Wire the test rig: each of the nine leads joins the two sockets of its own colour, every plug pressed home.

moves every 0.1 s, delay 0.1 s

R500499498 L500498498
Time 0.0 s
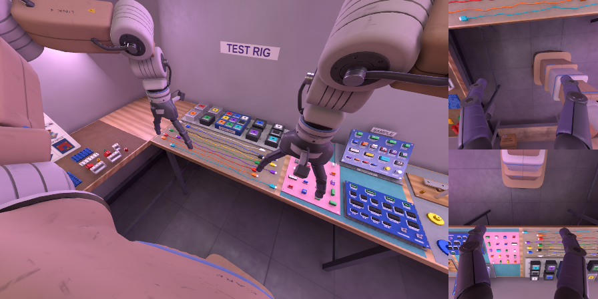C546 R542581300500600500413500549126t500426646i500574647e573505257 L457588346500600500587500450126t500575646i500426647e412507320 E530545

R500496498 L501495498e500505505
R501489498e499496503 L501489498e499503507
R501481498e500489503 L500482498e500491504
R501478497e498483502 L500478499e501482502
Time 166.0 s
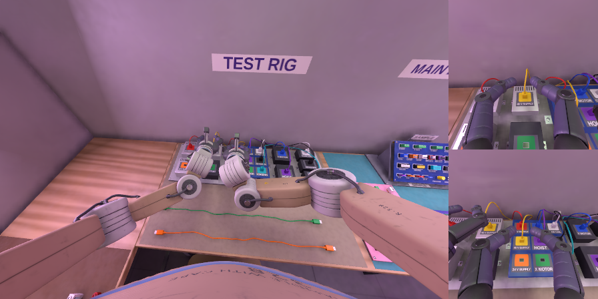C549 R515617355510550586599499489023t500480646i500520647e565583288 L487618371507537593600500493023t500520646i500480646e434597274 E500548

R500480498e501484497 L501480498e500480500
R500482498e501486496 L500483499e501481499
R501487498e501490494 L500487499e501483498
hold
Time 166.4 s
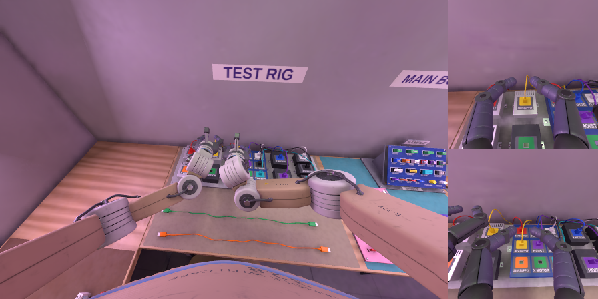C549 R515619355510550586599499489023t500480646i500520647e565584287 L487619371507537593600500493023t500520646i500480646e434597274 E500548

hold
hold
hold
hold
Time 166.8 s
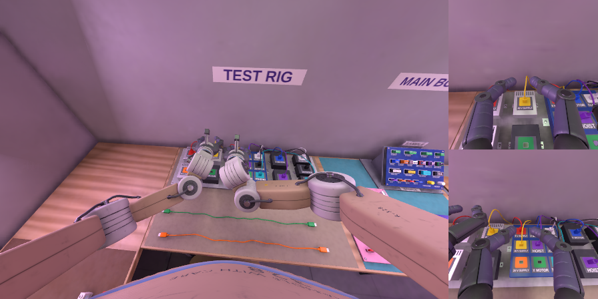C549 R515619355510550586599499489023t500480646i500520647e565585287 L487620371507537593600500493023t500520646i500480646e434597274 E500548

R508498495499497499500 L499496498500501501500
R517498491496494497500 L499495497499501503500
R531498487493491494500 L500492495498501505500
R542498483490488491500 L500490493497501507500
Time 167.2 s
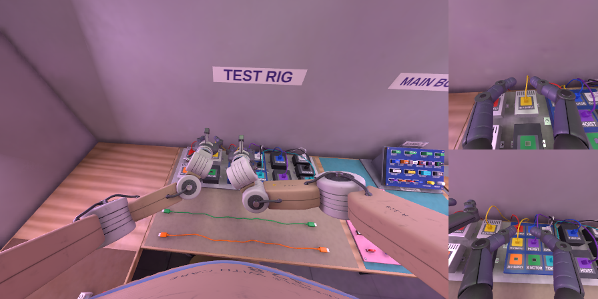C549 R523619352506555583600494497023t500480646i500520647e577585287 L487618370506539592600504491023t500520646i500480646e433597275 E500548

R546497481489486490500 L500490493497501508500
R547496481489485490500 L499489493497502509500
R546497481490484490500 L498490491497502509500
R545499482491485490500 L496492489496503509500
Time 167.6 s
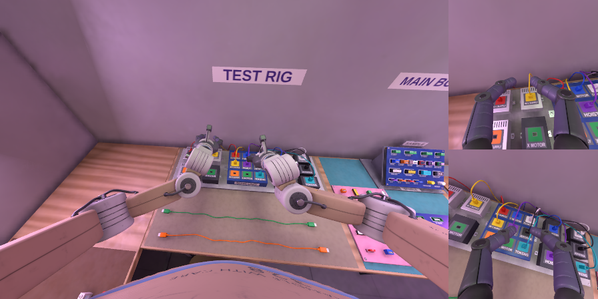C549 R542619345496568573596481523023t500480646i500520647e594598268 L486615367503544590598516488023t500520646i500480646e431594277 E500548

R541505481490487489500 L492497483494506510500
R535512479489488488500 L487504474492509512500
R527517478489489488500 L482512465489513514500
R522520478489489488500 L480517459487516515500
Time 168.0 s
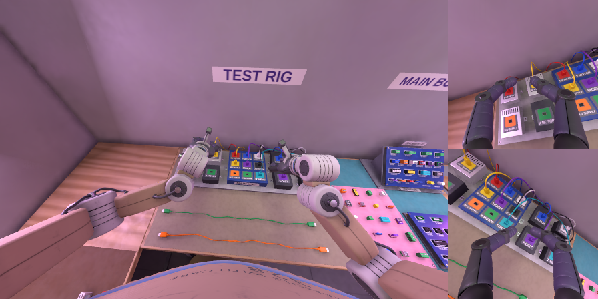C549 R558623336495579561585471544023t500480646i500520647e587609249 L481617356506556583591531472023t500520646i500480646e422595276 E500548

R519521478490490488500 L479518456486517516500
R518521477490490488500 L478519455486517517500
R519520477489490488500 L478519455486517516500
R519520477489489488500 L478520455486517516500
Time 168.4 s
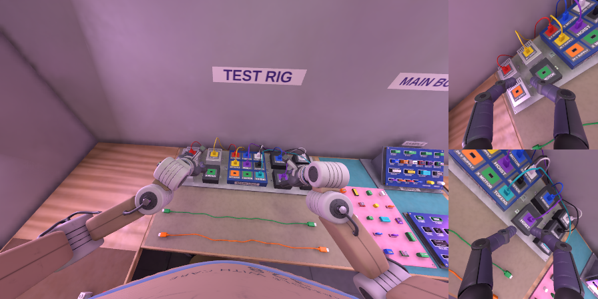C549 R567633326502588548570465562023t500480646i500520647e591609243 L472626337510574567570542443023t500520646i500480646e415603260 E500548

R518520477489489489500 L479520456486516516500
R519520477489490489500 L479521455485516517500
R518519474489490488500 L479521459485515516500
R517518469488489488500 L479521463486514516500
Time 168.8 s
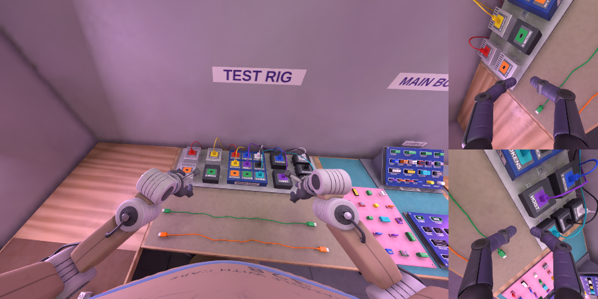C549 R576643316511593534552465578023t500480646i500520647e596608238 L463636318505588548543541420023t500520646i500480646e415608247 E500548

R515516466487490489500 L480521467486512515500
R514516463486490489500 L480522470485511514500
R514516461486490489500 L480522472485510513500
R514515460486490489500 L480521472486510513500
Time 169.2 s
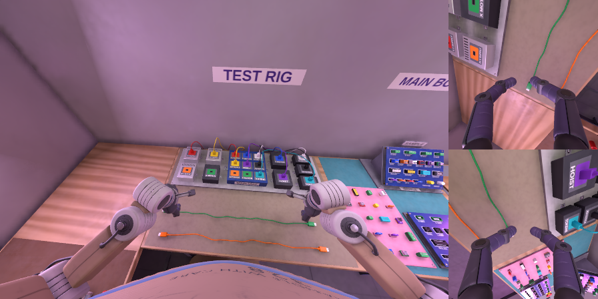C549 R583650300523596518534474591023t500480646i500520647e604606233 L454646305493596529521529407023t500520646i500480646e414609241 E500548

R514515460486490488500 L480522472486510514500
R513515461486490489500 L480521473486510514500
R512515463487491490500 L481520474487509513500
R512514464487492490500 L483519475488509512500
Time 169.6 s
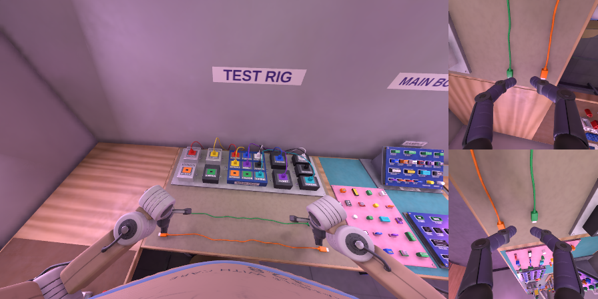C549 R589658283538593504516489598023t500480646i500520647e611602229 L445655293476596511501512401023t500520646i500480646e411609239 E500548

R510511471490493492500 L486515480490507509500
R506507480493495494500 L490510486493505507500
R503503489496498497500 L494505492496503504500
R501500496498499499500
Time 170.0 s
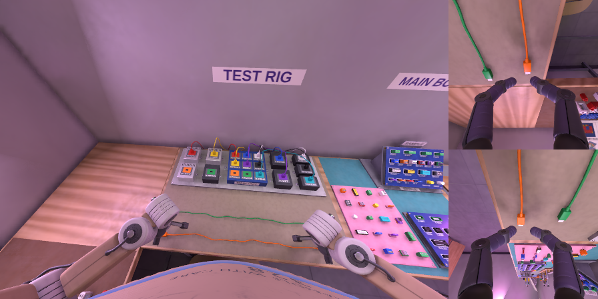C549 R593661274547588497508499600023t500480646i500520647e613600228 L440661286466594503492500400023t500520646i500480646e411609239 E500548

hold
R499499499
L500499499
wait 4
R499499500 L499500500
hold
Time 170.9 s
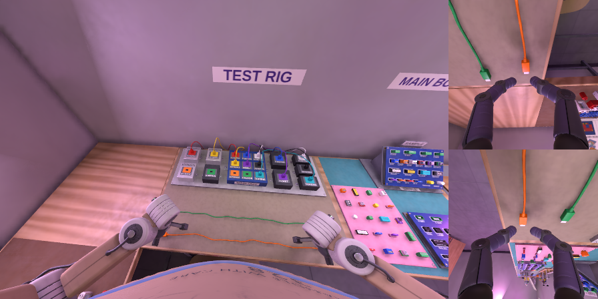C549 R593662274547588497507500600023t500480646i500520647e613600228 L440661286466594502492500400023t500520646i500480646e411609239 E500548

R499499500
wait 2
R500501499 L501502498500499500500
R501504499500501500500 L503505497500498500500
R502509498 L504509497500497500500
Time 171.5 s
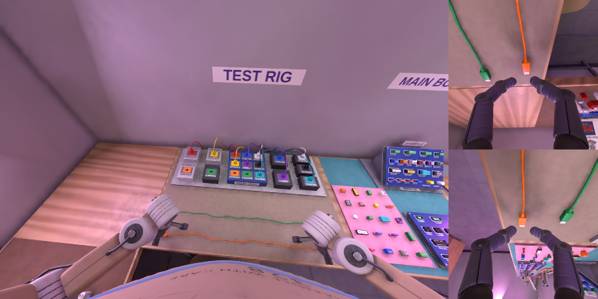C549 R593662274547588497507500600023t500480646i500520647e613601228 L440661286466594502493500400023t500520646i500480646e411609239 E500548

R503511498500502500500 L504513496501496499500
R502511498 L504513496501496499500
R501510498 L503511497
R500507499 L501507498
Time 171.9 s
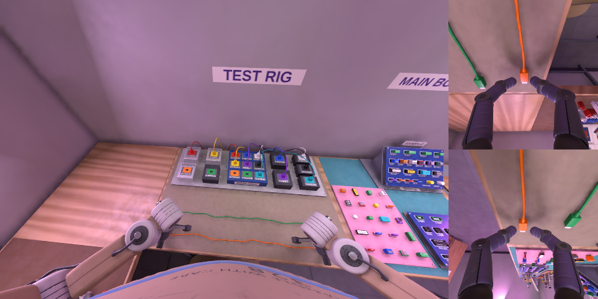C549 R594667273546588495510500600023t500480646i500520647e612601227 L442667285466594501498500400023t500520646i500480646e412609238 E500548

R499504499t500505500i500495500 L500504499500500500500t500496500i500504500
L499502499
R500500499t500505500i500495500 L500500500500500501500t500496500i500505500
Rt500505500i500495500 L500499499500500500500t500496500i500505500
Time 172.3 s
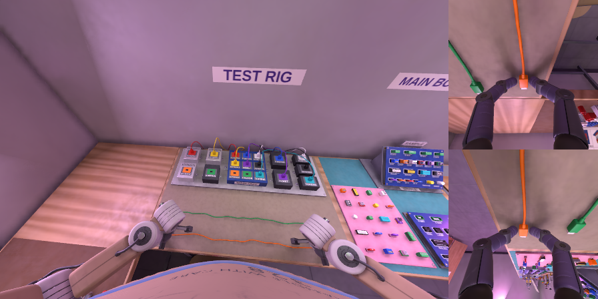C549 R594669273546588495510500600017t500483646i500517647e611602227 L443669285466594501499500400018t500517646i500483646e413610238 E500548

Rt500505500i500495500 L499499499t500496500i500505500
Rt500501500i500499500 Lt500498500i500501500
R500499500t500515492i500476488 Lt500486493i500522489
Rt500530481i500457470 Lt500471483i500542472
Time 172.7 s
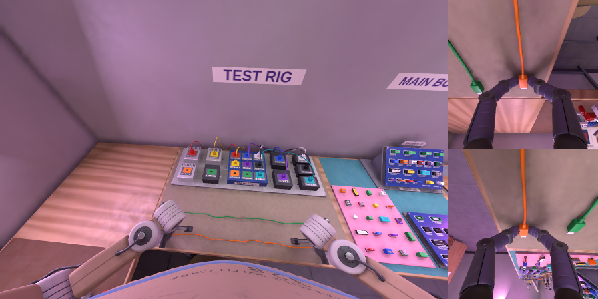C549 R594669273546589495510500600013t500486647i500515647e611602227 L443669285466594501499500400013t500515646i500485647e413610238 E500548

R500498499t500534477i500452463 L500498499t500466478i500547463
R500496499t500528483i500458471 L500496499t500472484i500541472
R500494499t500522488i500465479 L499493499t500478488i500534480
R499490499t500516492i500471485 L499490500t500484492i500527486
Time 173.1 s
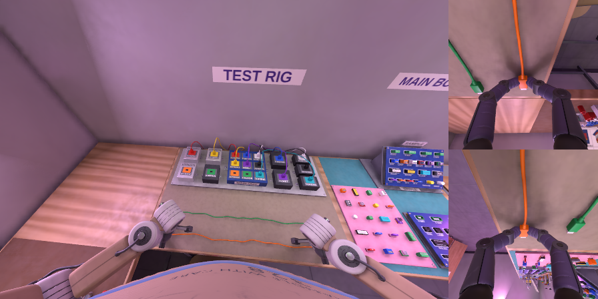C549 R594669273546589495510500600009t500488644i500514646e611601227 L443669284466594501499500400009t500513645i500487646e413609238 E500548

R499488499 L500489499
R500489499 L500490499t500483492
R500493499 L500493499
R500496499
